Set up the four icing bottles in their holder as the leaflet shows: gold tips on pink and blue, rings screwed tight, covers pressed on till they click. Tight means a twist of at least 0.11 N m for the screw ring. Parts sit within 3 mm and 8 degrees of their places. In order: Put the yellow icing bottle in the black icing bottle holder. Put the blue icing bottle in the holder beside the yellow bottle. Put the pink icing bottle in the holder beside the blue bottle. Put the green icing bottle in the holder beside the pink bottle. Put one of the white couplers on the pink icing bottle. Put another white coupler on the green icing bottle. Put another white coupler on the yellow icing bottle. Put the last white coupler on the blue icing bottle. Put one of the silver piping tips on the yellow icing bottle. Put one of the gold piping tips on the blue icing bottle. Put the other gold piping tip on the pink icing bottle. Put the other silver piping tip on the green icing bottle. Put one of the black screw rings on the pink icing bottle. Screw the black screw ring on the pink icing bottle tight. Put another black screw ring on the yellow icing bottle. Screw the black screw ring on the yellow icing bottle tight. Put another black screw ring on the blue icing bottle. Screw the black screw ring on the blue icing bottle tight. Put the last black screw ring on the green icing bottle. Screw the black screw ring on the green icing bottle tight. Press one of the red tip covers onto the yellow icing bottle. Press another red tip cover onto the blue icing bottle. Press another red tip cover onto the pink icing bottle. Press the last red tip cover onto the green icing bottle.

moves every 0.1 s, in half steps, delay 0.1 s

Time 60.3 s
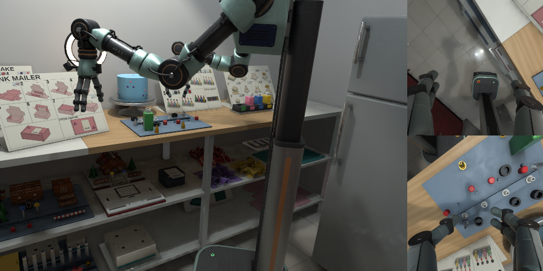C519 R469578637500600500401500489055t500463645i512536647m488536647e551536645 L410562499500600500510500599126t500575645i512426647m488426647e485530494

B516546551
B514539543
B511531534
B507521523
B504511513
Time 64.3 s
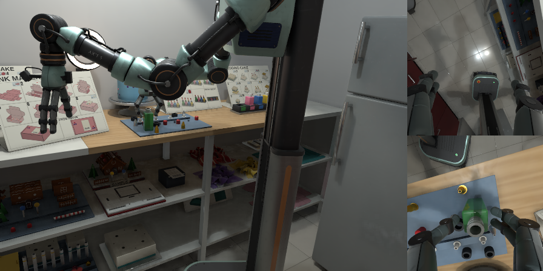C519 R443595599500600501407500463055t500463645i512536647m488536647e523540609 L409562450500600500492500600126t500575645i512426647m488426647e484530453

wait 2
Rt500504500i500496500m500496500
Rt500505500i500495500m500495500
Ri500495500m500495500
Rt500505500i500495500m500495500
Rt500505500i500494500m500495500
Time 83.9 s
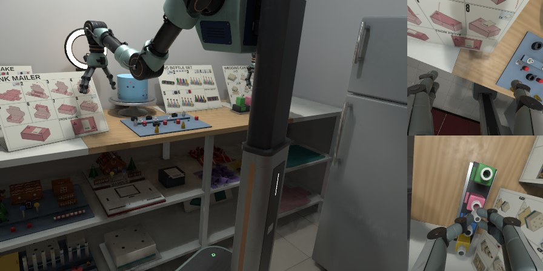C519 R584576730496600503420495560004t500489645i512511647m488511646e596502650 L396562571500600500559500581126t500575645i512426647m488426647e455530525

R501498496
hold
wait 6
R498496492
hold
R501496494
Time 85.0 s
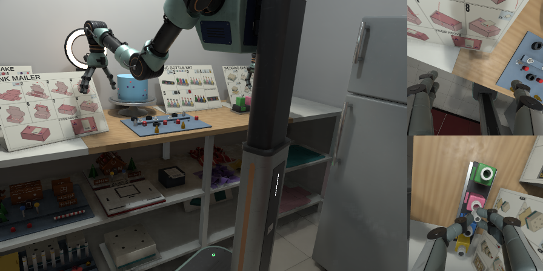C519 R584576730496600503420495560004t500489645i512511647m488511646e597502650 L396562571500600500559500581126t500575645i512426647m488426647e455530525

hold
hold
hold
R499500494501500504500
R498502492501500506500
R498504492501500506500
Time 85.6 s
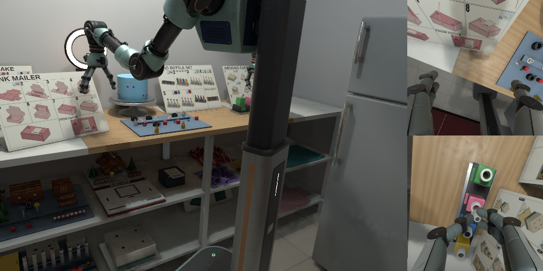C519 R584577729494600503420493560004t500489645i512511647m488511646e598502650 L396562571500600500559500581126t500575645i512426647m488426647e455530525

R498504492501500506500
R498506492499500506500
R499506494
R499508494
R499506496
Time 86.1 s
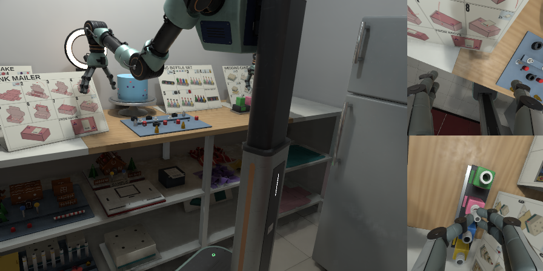C519 R583579729490599503421491560004t500489645i512511647m488511646e597502649 L396562571500600500559500581126t500575645i512426647m488426647e455530525

R501506496
R501506496
R501506494
R501506494
R501506496
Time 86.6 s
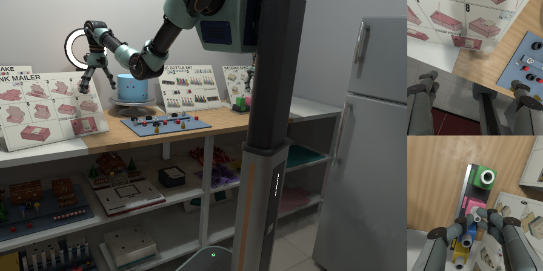C519 R583582729490599503421491560004t500489645i512511647m488511646e596504649 L396562571500600500559500581126t500575645i512426647m488426647e455530525

R499504496
hold
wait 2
Rt500504499i500496499m500497499
R501496496500498500500t500499500i500499500m500499500
Rt500498500i500502500m500502500
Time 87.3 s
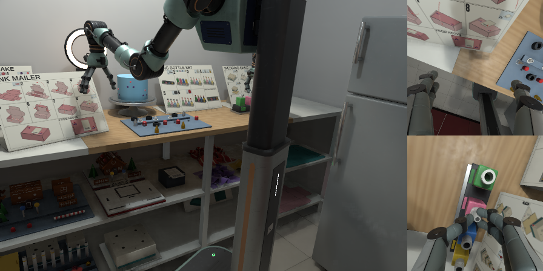C519 R583583729490599503421491560004t500489645i512511647m488511646e595505649 L396562571500600500559500581126t500575645i512426647m488426647e455530525

R501496496t500497500i500503500m500503500
R501486496t500497500i500504500m500504500
R499474494t500493500i500509500m500508500
R488468488502502500500t500493500m500507500
R471472477i500505499m500505500
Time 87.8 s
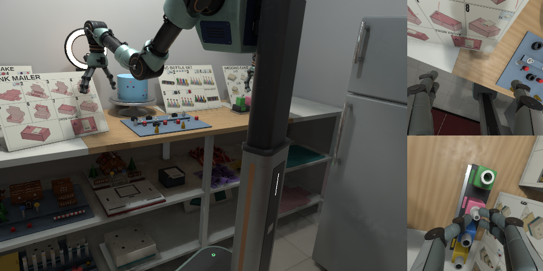C519 R583580729491600503420491559014t500485645i512515647m488515646e596503649 L396562571500600500559500581126t500575645i512426647m488426647e455530525

R445482460
R422496444
R407506432
R398508426
R400508426498498500500
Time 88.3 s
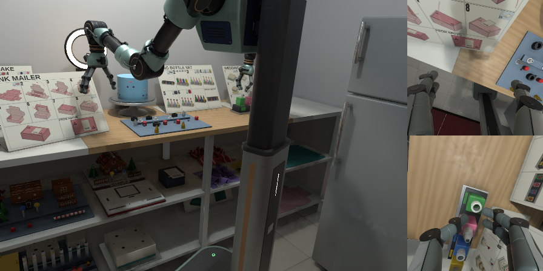C519 R566578718491600504421491560024t500479645i512520646m488520646e606498646 L396562571500600500559500581126t500575645i512426647m488426647e455530525

R400510424
R400512424500500500500
R400512426
R400512426500500498500
R398512424
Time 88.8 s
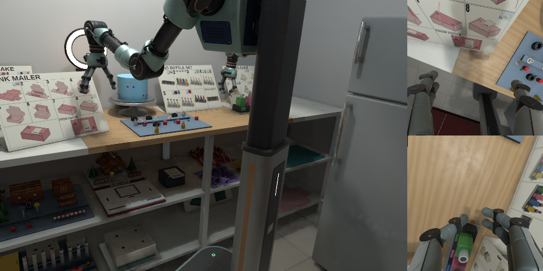C519 R536582696492600503420492560024t500479645i512520646m488520646e598517640 L396562571500600500559500581126t500575645i512426647m488426647e455530525

R400512426
R402512425500500498500
R402514423
R402514425
R400514426500500498500
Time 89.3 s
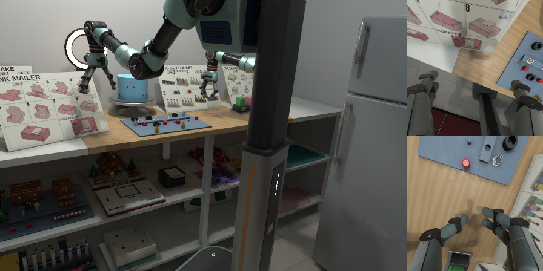C519 R509586677493600503420493560024t500479645i512520646m488520646e574539626 L396562571500600500559500581126t500575645i512426647m488426647e455530525

R398514424
R402516425502500498500
R402516423
R402518425
R409518430500500498500
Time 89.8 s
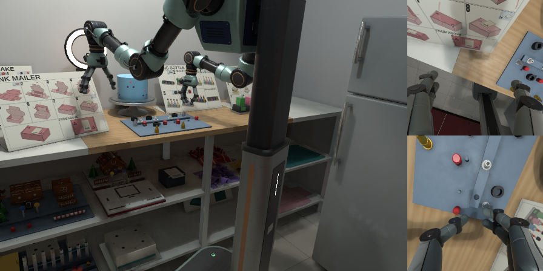C519 R485591659495600503420494560024t500479645i512520646m488520646e551546610 L396562571500600500559500581126t500575645i512426647m488426647e455530525

R423522442
R445524458
R466524474
R485520487
R497514494
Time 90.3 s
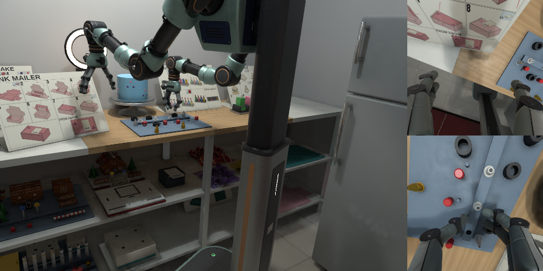C519 R466597645497600502420496560024t500479645i512520646m488520646e534544598 L396562571500600500559500581126t500575645i512426647m488426647e456530525

R502508498
hold
hold
hold
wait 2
R502500498
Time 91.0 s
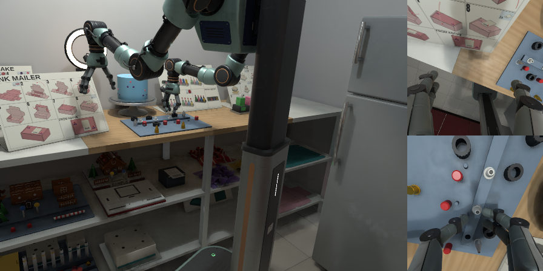C519 R466599645496600502420495560024t500479645i512520646m488520646e534544598 L396562571500600500559500581126t500575645i512426647m488426647e455530525

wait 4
R502498500
R502498502
hold
hold
R502498500
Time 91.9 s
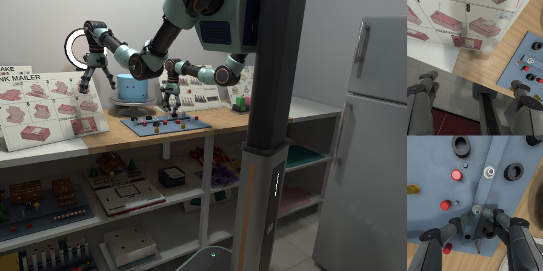C519 R466600645496600502420495560024t500479645i512520646m488520646e534544598 L396562571500600500559500581126t500575645i512426647m488426647e455530525

hold
R502500500
R500510500502500500500
R500522500
R500528500
R502530500
R502520500
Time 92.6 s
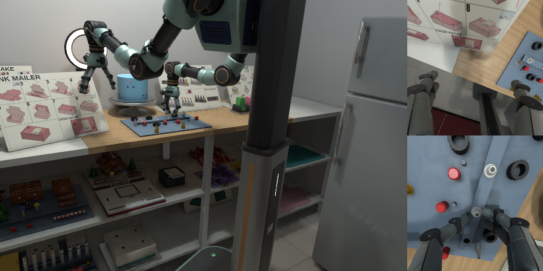C519 R465604646496600503420495560024t500479645i512520646m488520646e533544598 L396562571500600500559500581126t500575645i512426647m488426647e455530525

R502510498
hold
hold
hold
R502498500500498498500t500505500i500496500m500495500
hold
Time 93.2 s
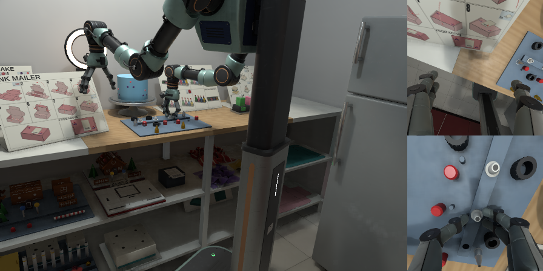C519 R465607646496600503420495560024t500479645i512520646m488520646e533544599 L396562571500600500559500581126t500575645i512426647m488426647e455530525

Rt500505500
Rt500505500i500496500m500495500
Rt500505500i500496500m500495500
Rt500505500i500496500
Rt500505500i500496500m500495500
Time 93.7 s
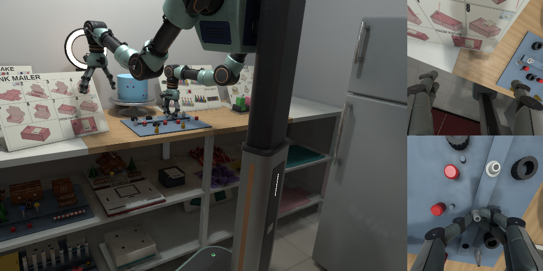C519 R465607646497600503419496559010t500487645i512515646m488513647e533544599 L396562571500600500559500581126t500575645i512426647m488426647e455530525

R502496498t500499500i500499500m500495500
R502486498t500499500i500501500m500495500
R504474499m500494500
R511460506t500503499i500499500m500498499
R523454516t500507498i500496499m500497498
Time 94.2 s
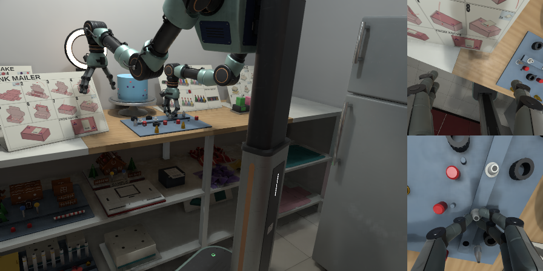C519 R465605646497600503419496559008t500487646i512514647m488508647e533544599 L396562571500600500559500581126t500575645i512426647m488426647e455530525

R547456534t500510496i500493498m500496497
R571462551t500505498i500495499m500498499
R588466562t500503499i500497499m500498499
R593470568t500499502i500500501m500500501
R559480543t500501502i500498501m500499501
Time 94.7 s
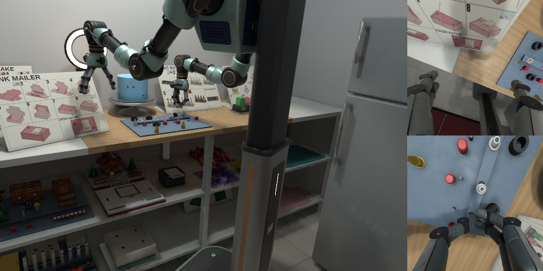C519 R479594656497600503419496559000t500494643i512509645m488505645e545546607 L396562571500600500559500581126t500575645i512426647m488426647e455530525

R521492514
Ri500496501
Ri500499500m500499500
Rt500504498i500497499m500496499
Rt500507497i500495498m500494498
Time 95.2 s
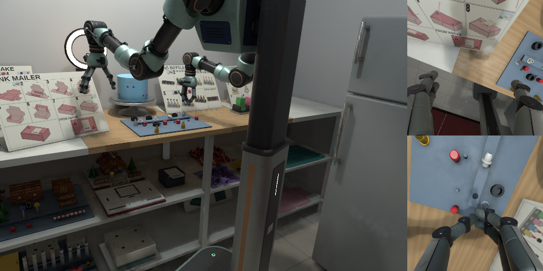C519 R487592662497600503419496559000t500495646i512507647m488505647e552545613 L396562571500600500559500581126t500575645i512426647m488426647e455530525

Rt500509496i500494497m500493497
Rt500506497i500497498m500495498
Rt500501500i500500499m500498500
Rm500498499
Rt500501499i500499500
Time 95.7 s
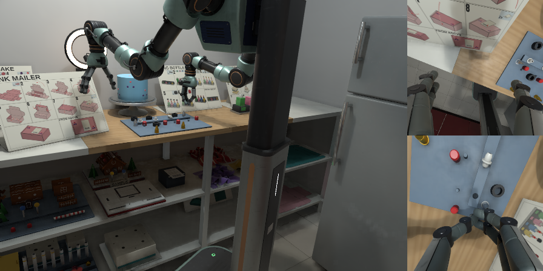C519 R487592662497600503419496559000t500497645i512505646m488504647e552545612 L396562571500600500559500581126t500575645i512426647m488426647e455530525

Rt500502499i500499500
hold
hold
R502488498500502498500t500501499m500498499
R502480498501506496500t500495500i500504500m500504500
R504478499506516489500t500487500i500511500m500512500
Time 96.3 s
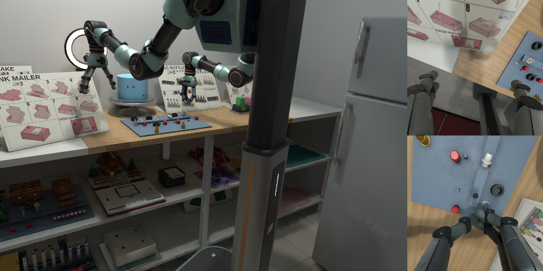C519 R487590662499600503421497561000t500495645i512506646m488505646e551545613 L396562571500600500559500581126t500575645i512426647m488426647e455530525

R508484500509526482500t500484501i500514501m500515501
R508492500512532475500
R508498500513536473500m500507500
R508504498517540472500
R508506500519538474500
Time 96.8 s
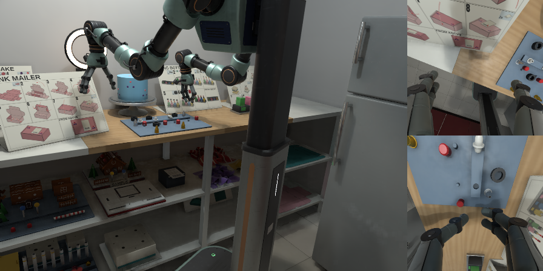C519 R490589663523597511443504582023t500479646i512520647m488519647e540543609 L396562571500600500559500581126t500575645i512426647m488426647e455530525

R508508500522536475500
R510510500524536475500
R511512502526534475500
R509512502528534476500
R506512501527530481500
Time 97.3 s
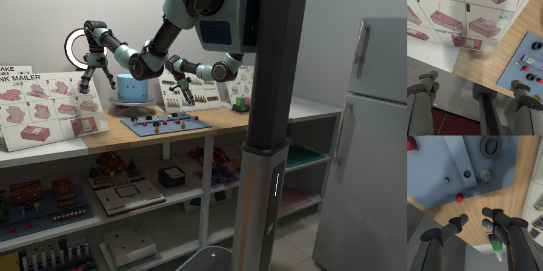C519 R492591664547586519470496595024t500479646i512520647m488520647e531541607 L396562571500600500559500581126t500575645i512426647m488426647e456530525

R508510500525524483500
R508508498520518486500
R506504499513512491500
R504500499507506497500
R504500499504502497500
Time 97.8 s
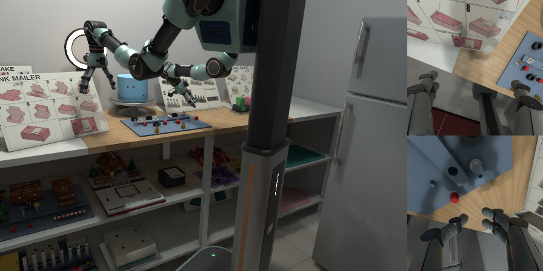C519 R494594664561576523486481597024t500479646i512520647m488520647e524537607 L396562571500600500559500581126t500575645i512426647m488426647e456530525

hold
hold
hold
B501504505
B504516520
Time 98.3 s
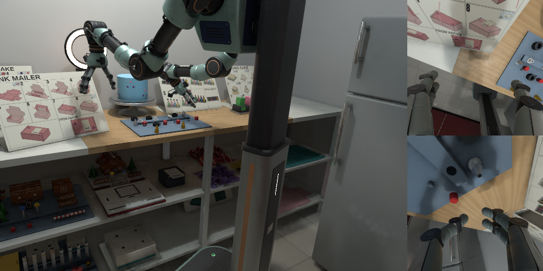C519 R494594664562575524486480597024t500479646i512520647m488520647e523536607 L396562571500600500558500581126t500575645i512426647m488426647e456530525

B508530537
B511540548
R487492484502500500500 B511541548
B508533539
B504516520
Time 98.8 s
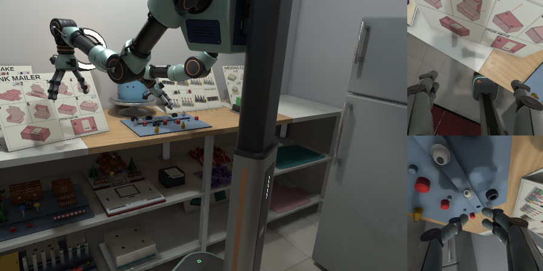C519 R456593640558575534471480594024t500479646i512520647m488520647e496536589 L374563532501600501545499589126t500575645i512426647m488426647e442530498

hold
hold
hold
hold
hold
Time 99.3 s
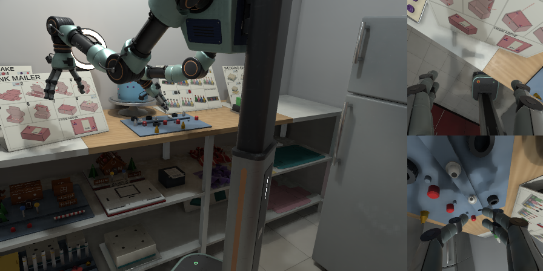C519 R458594643556576533471481594024t500479646i512520647m488520647e496537589 L377561534500600499544501590126t500575645i512426647m488426647e442530497

hold
hold
hold
hold
R505500503504502499500
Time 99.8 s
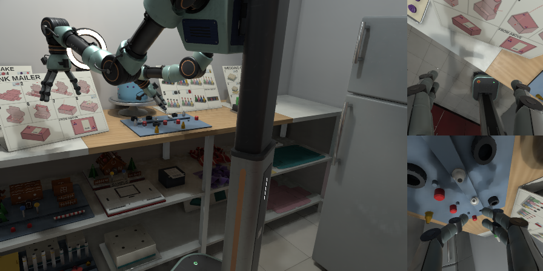C519 R456594641557575534471480594024t500479646i512520647m488520647e495536589 L376562532500600500544500590126t500575645i512426647m488426647e442530496

R502504498507506497500
R501512494511508496500
R501518496513510495500
R504520499509508496500
R504518501
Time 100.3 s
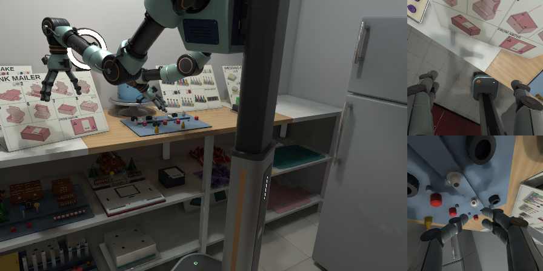C519 R456597640562570536476473593024t500479646i512520647m488520647e492534589 L375562532500600500544500590126t500575645i512426647m488426647e442530497

R504512501
hold
R502500498 L502498498
hold
hold
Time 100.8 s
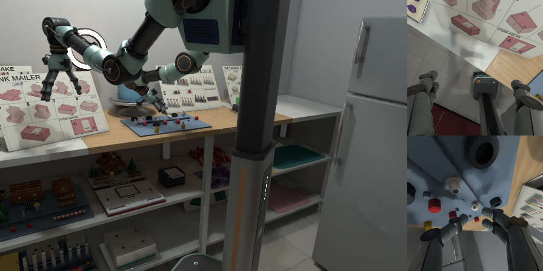C519 R457600641562570536477473593024t500479646i512520647m488520647e490532590 L375562532500600500544500590126t500575645i512426647m488426647e442530496

hold
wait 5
R504496497
hold
hold
R502498498
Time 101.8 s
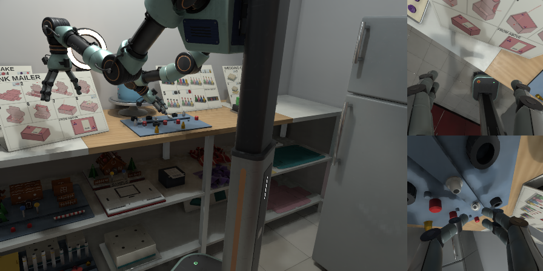C519 R457600641562570536477473593024t500479646i512520647m488520647e490532590 L375562532500600500544500590126t500575645i512426647m488426647e442530496

hold
R504498499
R509504502
R515512505502500500500
R520518508
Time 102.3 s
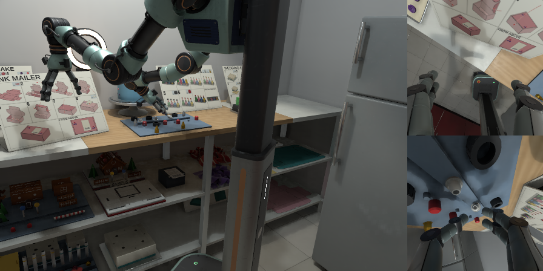C519 R457601641562570536477473593024t500479646i512520647m488520647e490532590 L375562532500600500544500590126t500575645i512426647m488426647e442530496

R522520510
R523520512
R520516510
R516510507
R509504502
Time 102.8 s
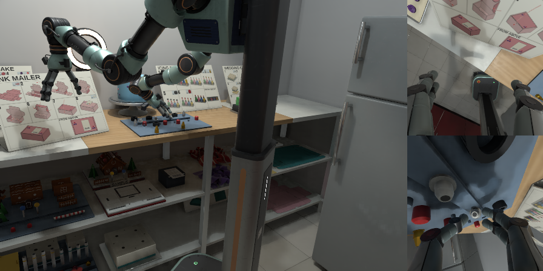C519 R462606644562569536477472593024t500479646i512520647m488520647e492533592 L375562532500600500544500590126t500575645i512426647m488426647e442530496

hold
R502498498
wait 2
Rt500504501i500497501
Rt500505500i500496500
Rt500506500i500495500
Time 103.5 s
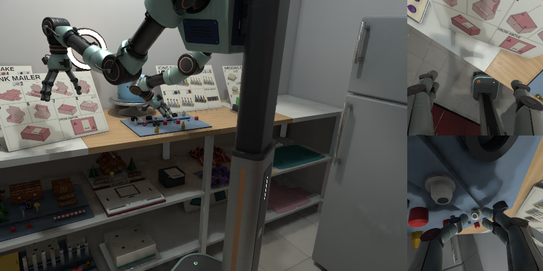C519 R462607644562569536477472593023t500480646i512520647m488520647e492533592 L375562532500600500544500590126t500575645i512426647m488426647e442530496

Rt500507499i500494499
Rt500507499i500494499
Rt500507498i500494498
Rt500508498i500494498
Rt500508497
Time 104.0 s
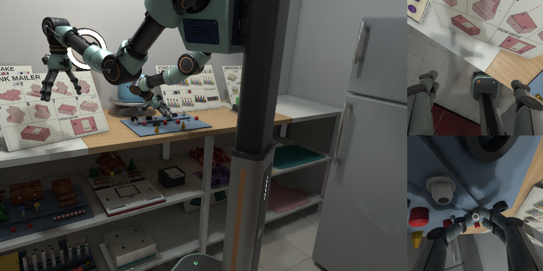C519 R462607644562569537476472593012t500488646i512515647m488520647e492533592 L375562532500600500544500590126t500575645i512426647m488426647e442530496

Rt500509497
Rt500509496
Rt500509496
Rt500510495
hold
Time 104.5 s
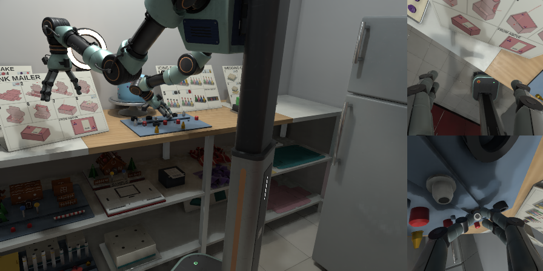C519 R462607644562569536476472593010t500491645i512516647m488520647e492533592 L375562532500600500544500590126t500575645i512426647m488426647e442530496

R504494499
R504488499
R504484499
R504482497
R504484497
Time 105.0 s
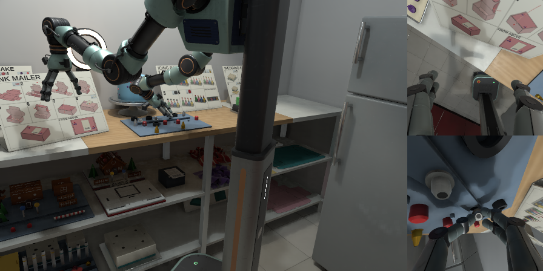C519 R463605644562569536477472593009t500493644i512518648m488520647e494534592 L375562532500600500544500590126t500575645i512426647m488426647e442530496

R504490497
R502494500
R502494500
hold
hold
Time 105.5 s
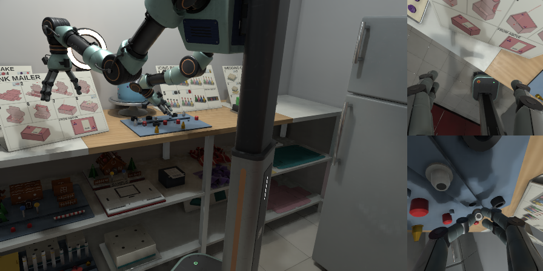C519 R463603644562569536477472593009t500493644i512518648m488520647e495535591 L375562532500600500544500590126t500575645i512426647m488426647e442530496

hold
Rt500503500m500505501
Rt500504500m500507501
Rm500507501
Rt500506499m500507501
Rt500507497m500507501
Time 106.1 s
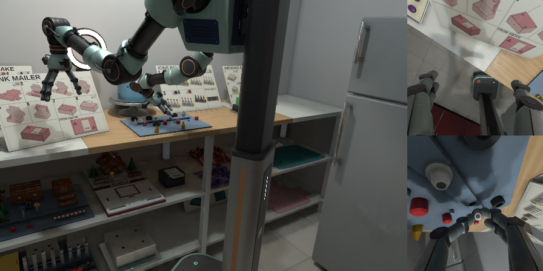C519 R463603644562569536477472593012t500492646i512517648m488525647e495535591 L375562532500600500544500590126t500575645i512426647m488426647e442530496

Rt500509496m500507501
Rt500508496m500507501
Rt500507496m500507501
hold
hold
